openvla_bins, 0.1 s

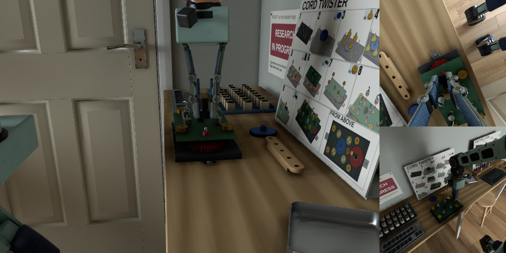R 30 -39 659, 3 95 31, -99 0 11, 18. Base. Camera 261, -2 -95 -30

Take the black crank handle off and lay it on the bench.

124 130 118 128 128 128 0 128 128 128
